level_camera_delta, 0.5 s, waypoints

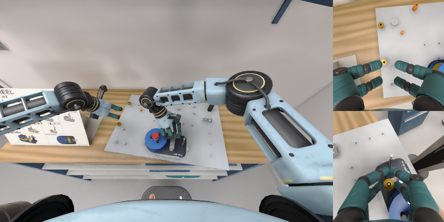R 46 489 245, 49 82 -29, -50 0 -87, 0, tips 19 -5 130, 19 8 130, -19 20 131, -19 -18 131. L -263 437 335, 11 90 41, 97 0 -26, 21, tips 19 18 109, 19 -18 109, -19 -19 109, -19 19 109. Base. Head 0 52. Camera 582, 0 78 62, 100 0 0

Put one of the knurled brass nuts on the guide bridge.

R500500501500500500536t500478500i500518500m500504500r500494500 L500500500500500500501i500500499m500500500r500500500 B500500501
